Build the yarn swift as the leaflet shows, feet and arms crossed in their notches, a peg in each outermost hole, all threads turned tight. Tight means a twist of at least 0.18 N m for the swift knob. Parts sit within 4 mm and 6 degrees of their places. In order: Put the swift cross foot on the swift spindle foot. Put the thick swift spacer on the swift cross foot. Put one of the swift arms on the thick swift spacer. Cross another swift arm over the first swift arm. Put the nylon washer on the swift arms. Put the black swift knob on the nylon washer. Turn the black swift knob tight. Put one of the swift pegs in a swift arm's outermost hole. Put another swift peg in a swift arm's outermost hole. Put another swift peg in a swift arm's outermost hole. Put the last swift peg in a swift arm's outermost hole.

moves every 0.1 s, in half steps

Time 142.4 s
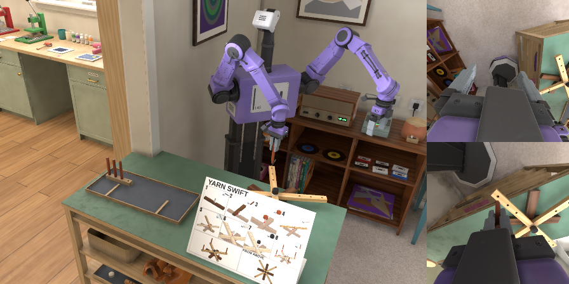C531 R580737624499600500574500433013e530615631 L695705619500600500421500438094e666616690

R501532502
R500520500
hold
hold
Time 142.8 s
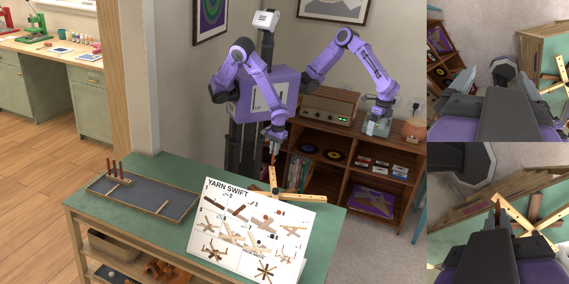C531 R581741624500600500574500433013e534617630 L694705619500600500421500438094e666616690

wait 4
R500500500
R501502497
R501506497
R501510497
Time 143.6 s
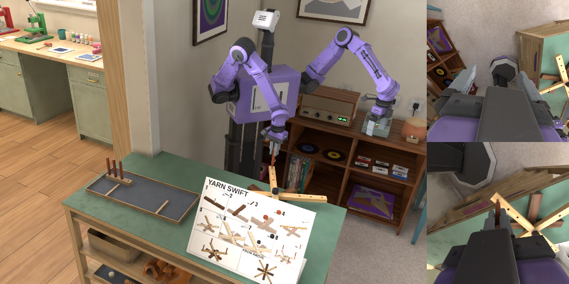C531 R581742624500600500574500433013e534617630 L694705619500600500421500438094e666616690

R500512500
R500514500
R498514501
R500514500
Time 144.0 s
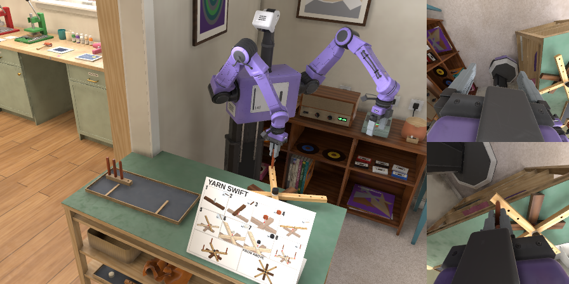C531 R581744624500600500574500433013e536618629 L694705619500600500421500438094e666616690

R500514500
R500514500
R500514500
R500514500
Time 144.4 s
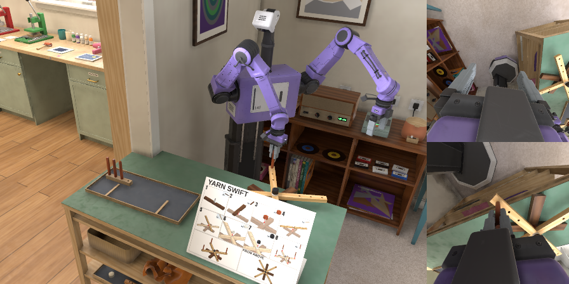C531 R581746624500600500574500433013e538619629 L694705619500600500421500438094e666616690

R500510500
hold
hold
hold
R500502500500500500519
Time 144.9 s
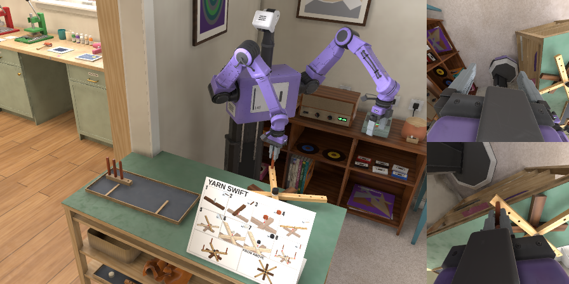C531 R581747624500600500574500433013e539620629 L694705619500600500421500438094e666616690

hold
hold
hold
R497486499
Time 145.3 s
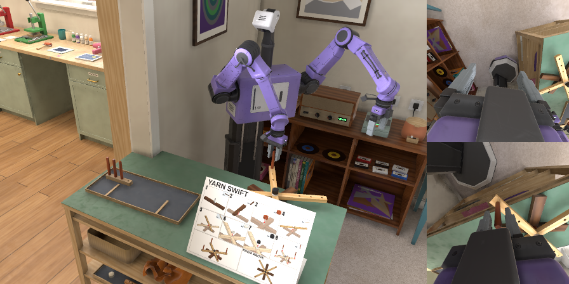C531 R581748624500600500574500433032e539620629 L694705619500600500421500438094e666616690

R496460498
R477440479500502500500
R450432449500506500500
R418442417500510500500
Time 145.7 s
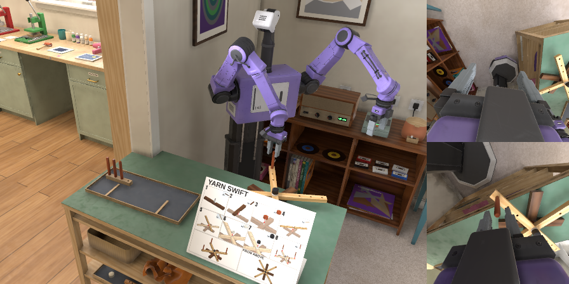C531 R578740621500600500574500432032e530616629 L695705619500600500421500438094e666616690

R398462397500512500500
R387478387500514500500
R384488382500514500500
R385490379498516501500
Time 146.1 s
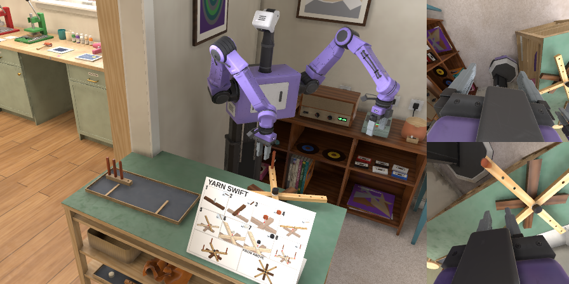C531 R562735604501600501568500427032e511616625 L694705619500600500421500438094e666616690

R385490379499516503500
R383490380499516503500
R382490378499514503500e417532485
R380492382498514501500
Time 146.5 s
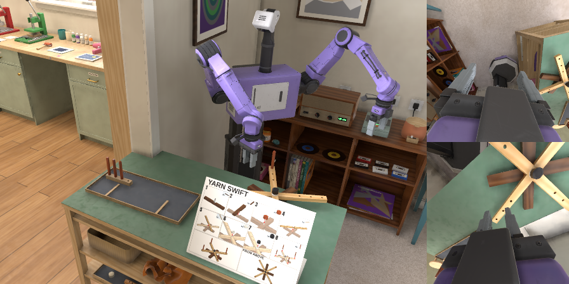C531 R546733587501600501563500422032e496620623 L694705619500600500421500438094e666616690

R376492384498516501500
R370492393498516501500
R363490400499518503500
R356492412499518503500
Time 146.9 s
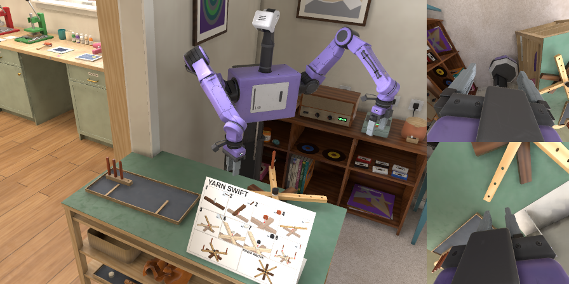C531 R526732569501600501556500417032e484626621 L694705619500600500421500438094e666616690

R350492425499520503500
R342494442498520501500
R338494461498520501500e435530525
R333494481499520503500e433528536
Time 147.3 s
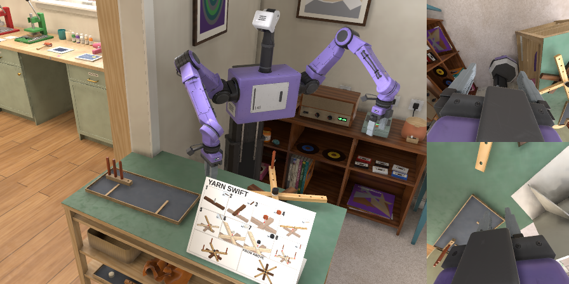C531 R500730556501600501546500411032e475631623 L694705619500600500421500438094e666616690

R333496502499520503500e440522543
R336498522499518503500e463500545
R338502540499518503500e491478541
R343500555499518503500e514460534
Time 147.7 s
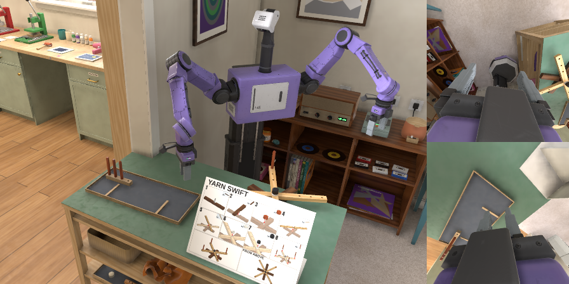C531 R477730557501600501537500407032e467633630 L694705619500600500421500438094e666616690

R346500568499518503500e526458529
R352498580499518503500e530460524
R357500589499516503500e526468519
R360502597501516502500e520476513
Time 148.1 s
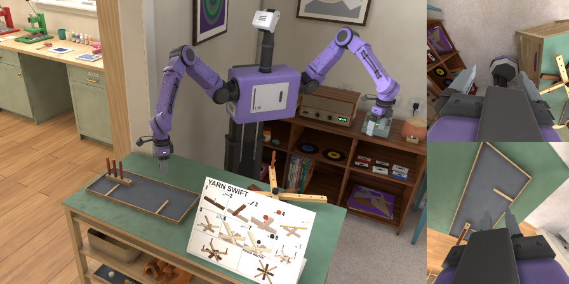C531 R452731568501600500528500404032e470627634 L694705619500600500421500438094e666616690

R364502599501516502500e511486510
R365502601501516502500e500496507
R367504600501514502500e492504503
R367504600501514502500e489512490
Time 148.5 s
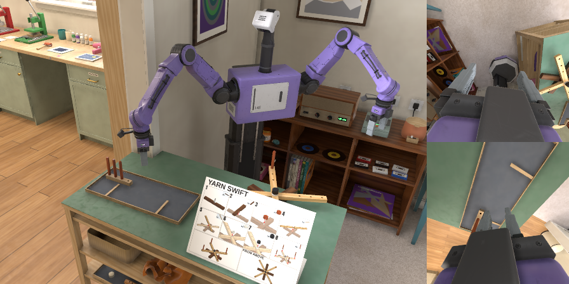C531 R428731585501600500519500402032e471625636 L694705619500600500421500438094e666616690

R368506601500514500500e487522480
R373506595501514502500e484530472
R385506588501514502500e481538470
R405516570501510502500e478542469
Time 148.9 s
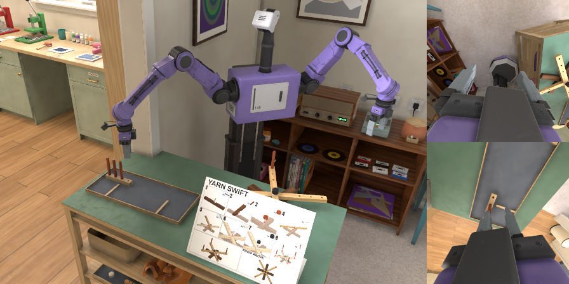C531 R407732601501600500511500401032e468630633 L694705619500600500421500438094e666616690

R431530551499508503500e477542475
R458538531e478536483
R479538516
R493528507
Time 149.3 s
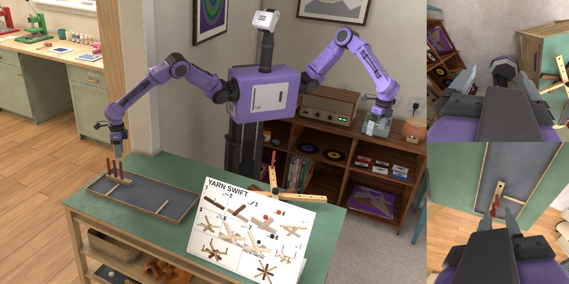C531 R398737607500600500507500400032e464636630 L694705619500600500421500438094e666616690

R499518503
hold
R500504500
hold
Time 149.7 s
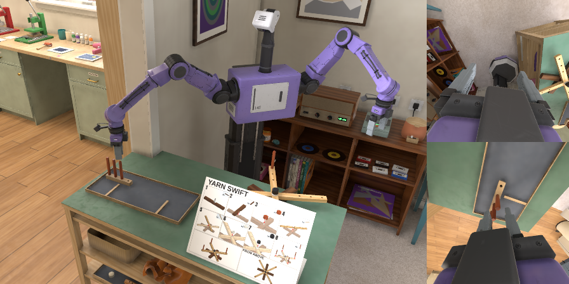C531 R397739608500600500507500400032e463637629 L694705619500600500421500438094e666616690

hold
hold
R500518500
R501538502501500497500
R501558502
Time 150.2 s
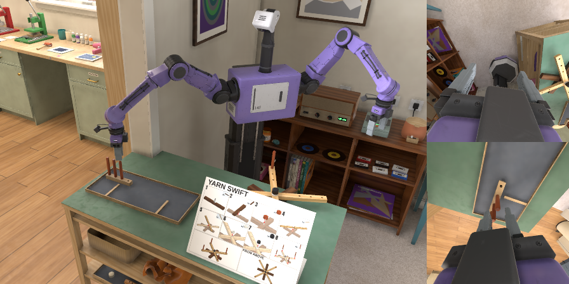C531 R397741608500600500507500400032e463638629 L695705619500600500421500438094e666616690

R500568500
R499564498
R500556500
R500540500
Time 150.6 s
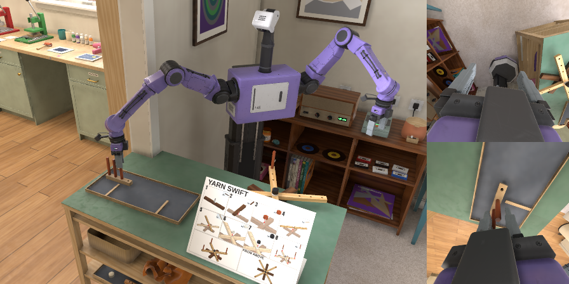C531 R397752608501600500507500400032e459644629 L694705619500600500421500438094e666616690

R501528502
hold
hold
hold
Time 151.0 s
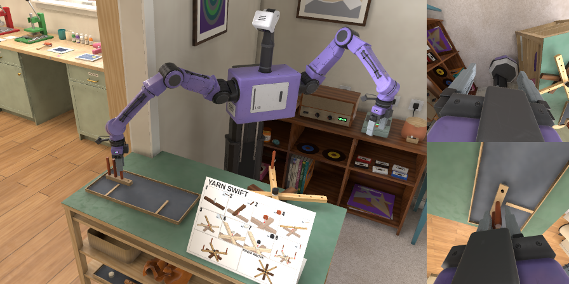C531 R397755608501600500507500400032e458646628 L694705619500600500421500438094e666616690

hold
hold
R500500500500500500468
hold
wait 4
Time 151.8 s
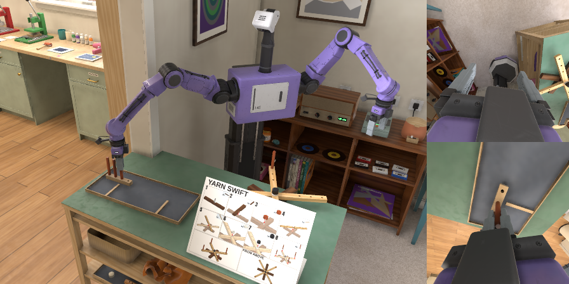C531 R397756608501600500507500400013e458646628 L694705619500600500421500438094e666616690

hold
hold
R500486500
R499462498
R515432493
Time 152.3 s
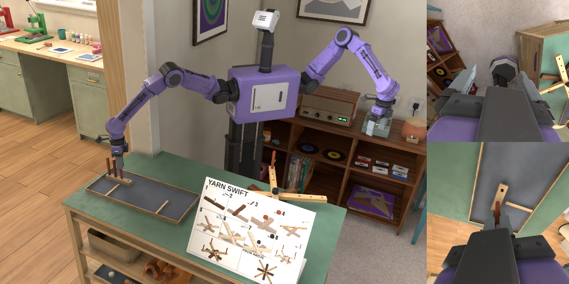C531 R397754608501600500507500400013e458645629 L694705619500600500421500438094e666616690

R544406486e556426495
R585408477500502500500e581412489
R623430469500504500500e596412484
R649458462501506497500e602422482
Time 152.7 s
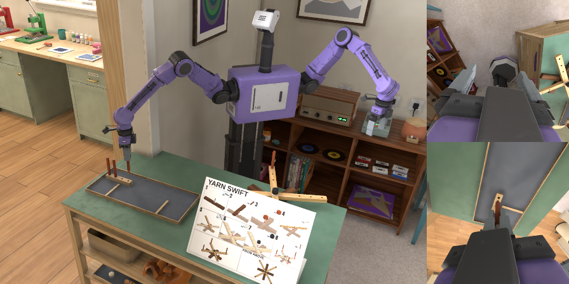C531 R410739604500600500506500400013e469633627 L694705619500600500421500438094e666616690

R661476459501506497500
R663482458501506497500
R665484457502506499500
R666484458502506499500
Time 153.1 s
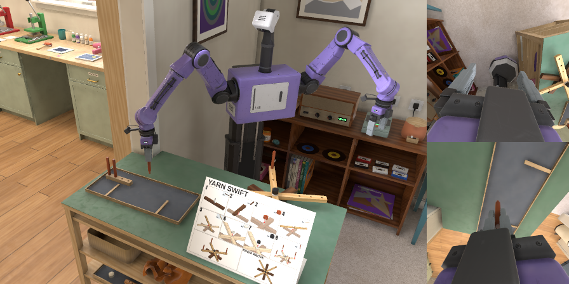C531 R433737598500600500503500400013e486622625 L694705619500600500421500438094e666616690

R666482458502506499500e615462495
R667484460501506497500e616470499
R664484459
R665486461501506497500
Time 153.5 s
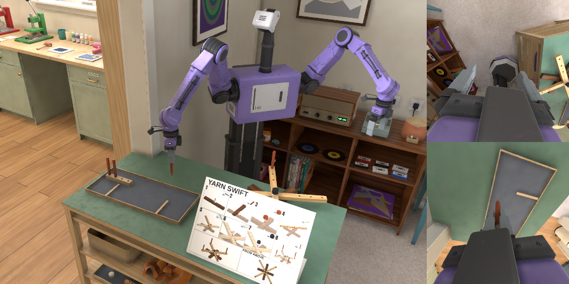C531 R462733590500600500500500400013e505617625 L694705619500600500421500438094e666616690

R665486461
R666488463499506498500e612492523
R667488464499506498500
R668490466499506498500
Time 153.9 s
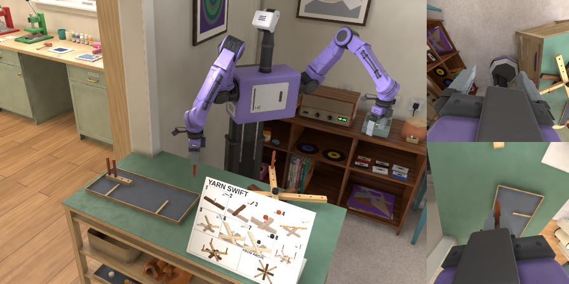C531 R485731585500600500497500400013e523615629 L694705619500600500421500438094e666616690

R669490468502506499500
R668492469502506499500
R669494470501506497500e549500533
R669494470501506497500e518494524
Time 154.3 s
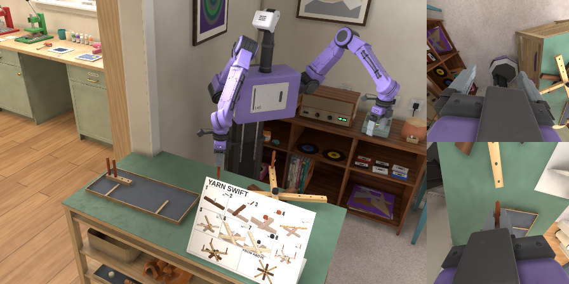C531 R515730580499600500493500400013e538616635 L695705619500600500421500438094e666616690

R670494472501506497500e494492513
R670494472501506497500e491496501
R671496474501506497500e492502488
R672498476499506498500e495510474
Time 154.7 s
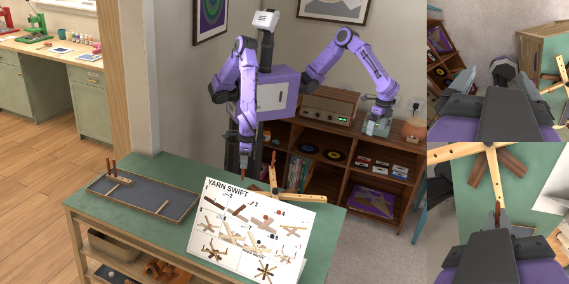C531 R542729576500600501490500401013e538616636 L694705619500600500421500438094e666616690

R673498477499506498500e506518468
R674500479499506498500e513526461
R672498480e521534455
R672500480501506497500e524542449
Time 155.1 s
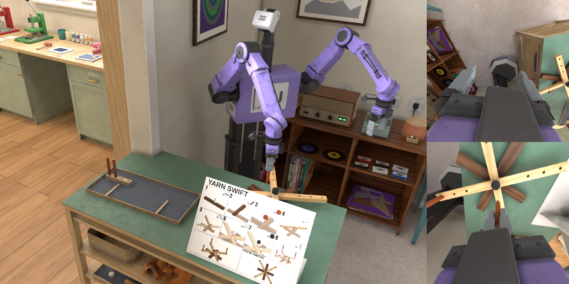C531 R569729573499600500487500401013e540619630 L694705619500600500421500438094e666616690

R671500481501506497500e532552446
R673502482499506498500e534564442
R672502483499506498500e537576439
R673502482498506497500e539590435
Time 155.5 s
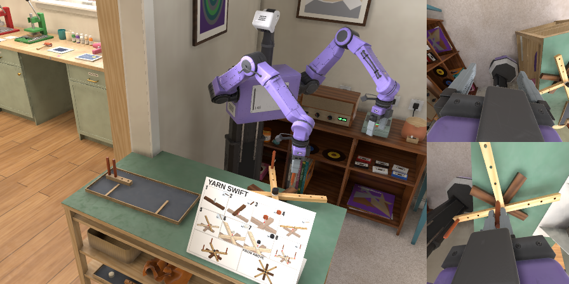C531 R593730570499600501484500401013e546629622 L694705619500600500421500438094e666616690

R671500481498508497500e546608435
R662508482e554624444
R643518482499506498500e560638460
R609536485499506498500e554634473
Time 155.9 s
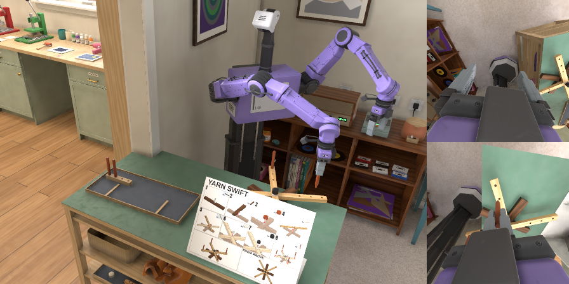C531 R619731568499600501481500402013e554647612 L694705619500600500421500438094e666616690

R569550489e537608484
R533556493
R512548497
R502534499
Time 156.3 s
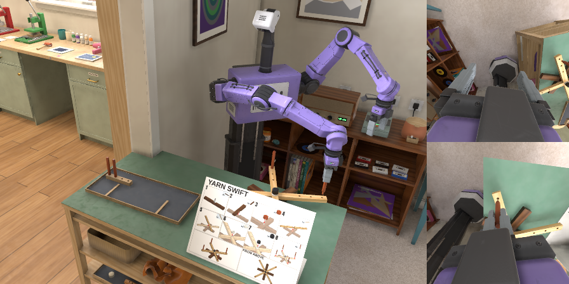C531 R628739567500600500479500402013e560662610 L694705619500600500421500438094e666615690

R500518500e495514492
R500510500
hold
hold
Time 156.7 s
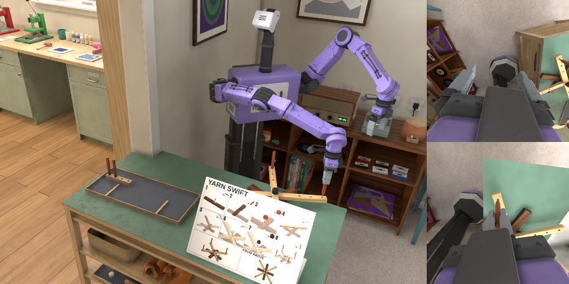C531 R628741567500600500479500402013e559664609 L695705619500600500421500438094e666615690

hold
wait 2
R499502498
R499504498
R499508498
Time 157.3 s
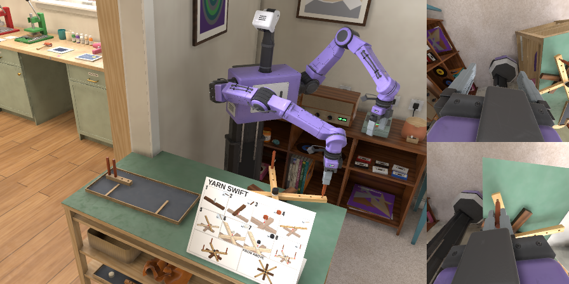C531 R628742566500600500479500402013e559665609 L694705619500600500421500438094e666615690

R500510500
R500512500
R500512500
R500514500
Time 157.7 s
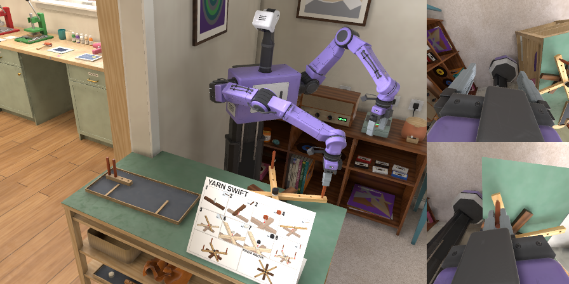C531 R628743566500600500479500402013e560666609 L694705619500600500421500438094e666615690

R500514500
R498514501
R498514501
R500514500
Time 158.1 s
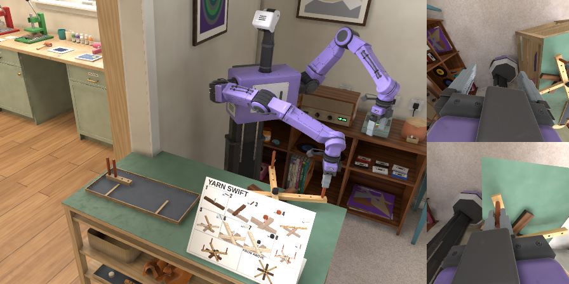C531 R628745567500600500479500402013e560667609 L694705619500600500421500438094e666615690

R500512500
R500508500
hold
hold
hold
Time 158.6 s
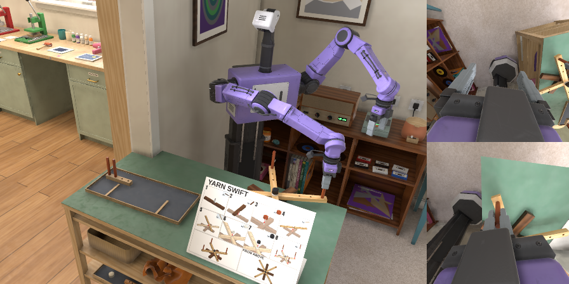C531 R628747567500600500479500402013e560668609 L694705619500600500421500438094e666615690

R498500501500500500519
hold
hold
hold
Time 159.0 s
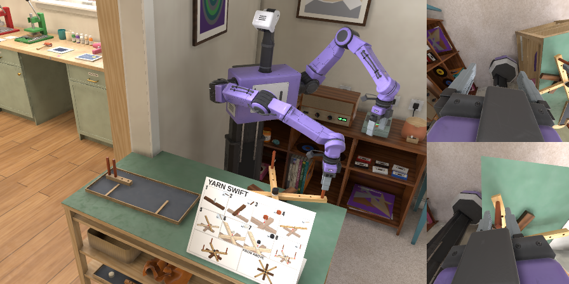C531 R628747567500600500479500402032e560668609 L694705619500600500421500438094e666615690

R500486500
R500460500
R483432499500506500500
R449412495500516500500
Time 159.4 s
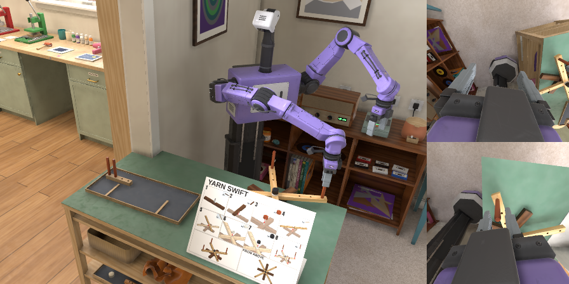C531 R627741566500600500478500402032e559665609 L695705619500600500421500438094e666615690

R406418491500530500500
R370440486502542499500
R346466485502550499500e382396486
R334482482503552501500e381412493
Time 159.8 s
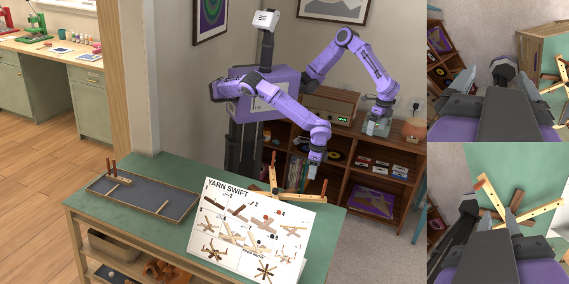C531 R607731564501600499457500410032e545646607 L694705619500600500421500438094e666616690

R332488482503554501500e383426499
R332490482501554502500e388434507
R332490482501554502500
R330492483501554502500
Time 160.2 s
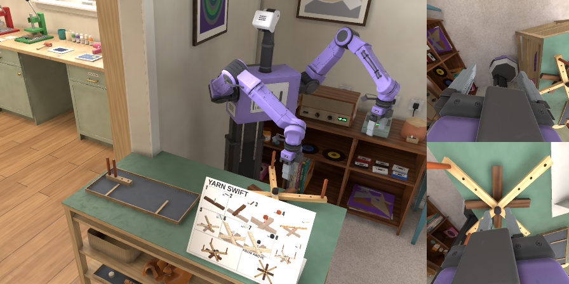C531 R584730561501600499435500424032e526634607 L695705619500600500421500438094e666616690

R330492483503556501500
R328492484503556501500
R329492486501556502500
R330492490501556502500e408474535
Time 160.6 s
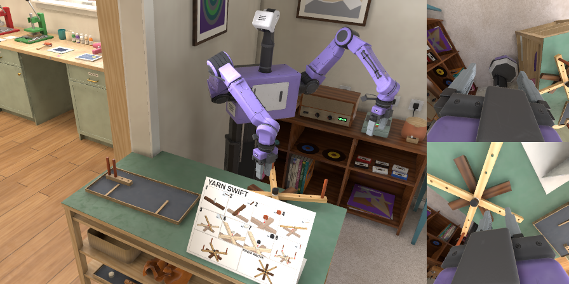C531 R554728558501600500413501450032e510628611 L694705619500600500421500438094e666615690

R331494496501556502500e411478538
R330494502501556502500e413482542
R329496507501556502500e420484546
R329496512501556502500e425486550
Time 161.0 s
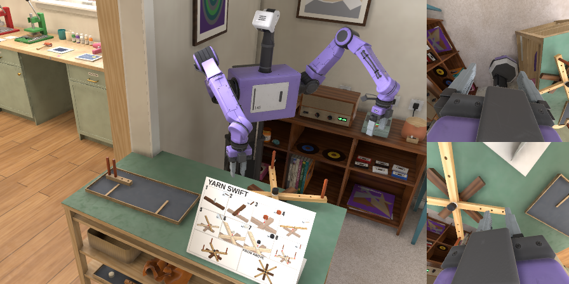C531 R527727557501600500402501479032e496624618 L694705619500600500421500438094e666616690

R329498519501558502500e431488551
R331498525501558502500e436488553
R332500531501558502500e442490554
R333502536501558502500e448492552
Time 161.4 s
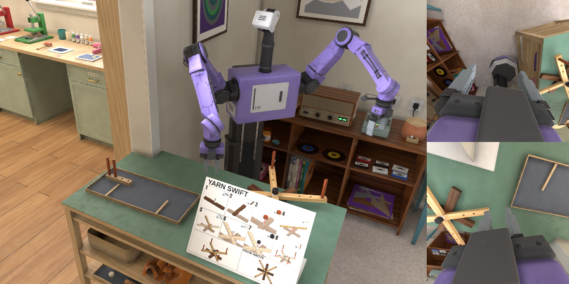C531 R500727561501600500401501510032e484622626 L694705619500600500421500438094e666616690

R336504543501556502500e469488548
R336504548501556502500e499480536
R338504554501556502500e526476522
R340504557501558502500e537478505
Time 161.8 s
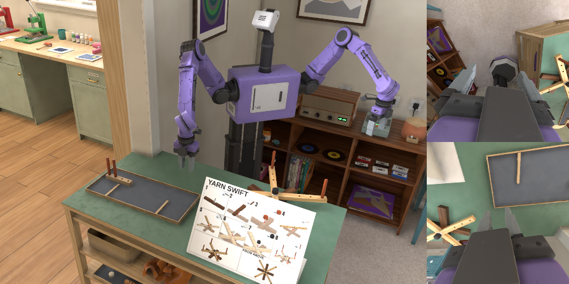C531 R474728569502600500409501540032e481620633 L694705619500600500421500438094e666616690

R341504564501558502500e538486492
R343504567502556503500e532494480
R345506573499556503500e526504469
R347506576499554503500e517514460
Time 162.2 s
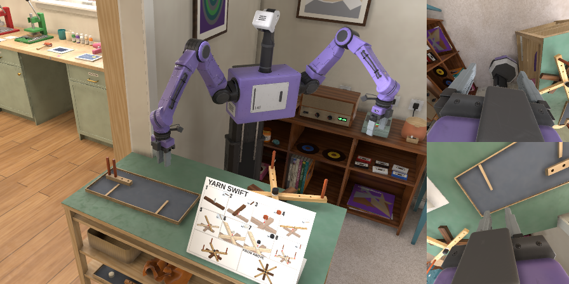C531 R449729579501600500426501567032e486619631 L694705619500600500421500438094e666616690

R349508580499554503500e500524460
R352506580501554502500e481534462
R354508579501554502500e456538476
R352508580501554502500
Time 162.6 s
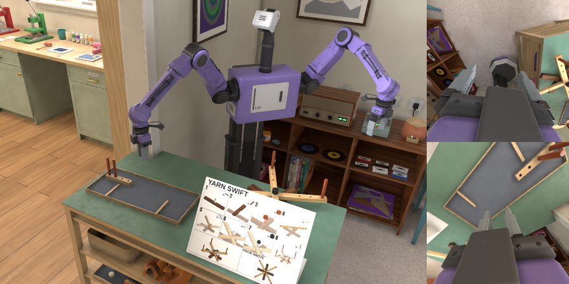C531 R425730592501600500449501586032e484623625 L695705619500600500421500438094e666616690

R352510580501554502500
R351510583501554502500e427558497
R361512579501552502500e426564500
R373512572501546502500e429566505
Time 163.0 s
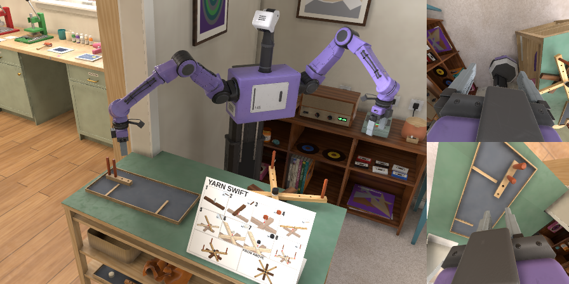C531 R402731605501600500477500597032e472632625 L694705619500600500421500438094e666616690

R396520557501538502500
R424534541501528502500
R455542526499518503500
R478542514
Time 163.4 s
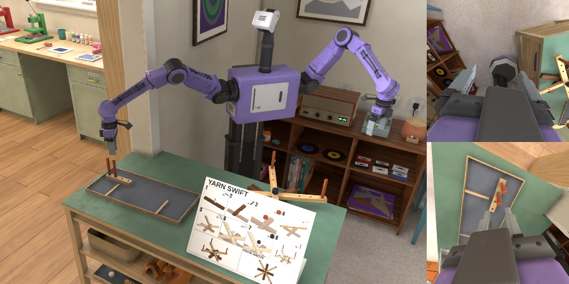C531 R390735611501600500491500600032e462641627 L694705619500600500421500438094e666616690

R492530505
R498518501
R500508500500500500500
hold
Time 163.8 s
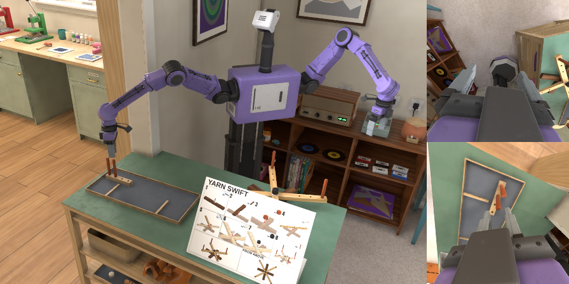C531 R389739612500600500493500600032e461643627 L694705619500600500421500438094e666616690

hold
hold
hold
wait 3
R500520500
